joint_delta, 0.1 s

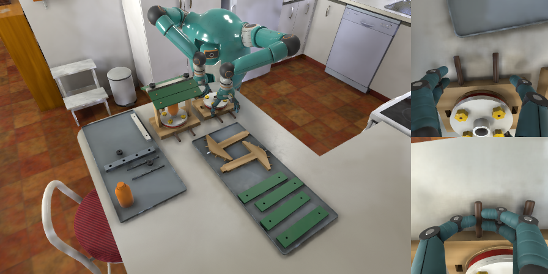R joints 126 21 -108 103 -70 52 128, 338 77 5, 1 1 -100, -85 53 0, 6, tips 0 -13 129, 12 11 130, -12 10 131. L joints 102 79 -95 113 -81 72 11, 429 275 41, 0 0 -100, 75 -66 0, 112, tips 0 65 146, 12 -64 147, -12 -63 147. Torso joints 471. Base. Camera 1402 715 874, -63 -36 -69, -49 87 0

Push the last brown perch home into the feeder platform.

R499500500499501501499504t500497500i500503500m500503500 L498497519420526530294486t500493499i500511499m500510499 B500500500
